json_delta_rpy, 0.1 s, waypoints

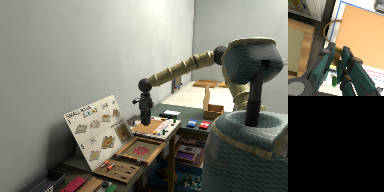R 727 -182 81, -1 0 -100, 31 -95 -1, 15. Camera -182 784 595, 67 -70 -25, -72 -69 -1

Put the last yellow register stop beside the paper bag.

{"arm": {"position": {"x": 16.1, "y": -24.8, "z": 0.2}, "rotation": {"roll": -0.6, "pitch": -0.6, "yaw": 0.0}, "grip": 0.00}}
